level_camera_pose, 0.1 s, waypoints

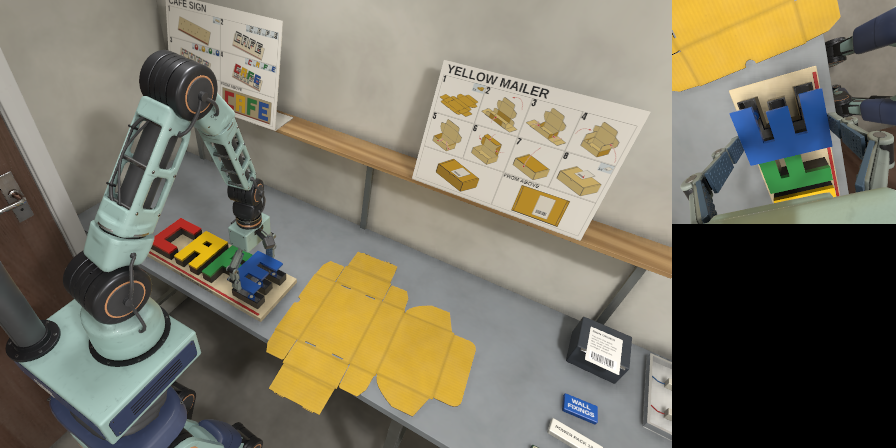R -182 897 807, 0 100 -1, -52 -1 -85, 131. Base. Camera 1760, 3 66 75, 100 -5 0
R454724452500600499448499415131 B500500500

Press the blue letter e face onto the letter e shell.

R456728451500600499448499415120
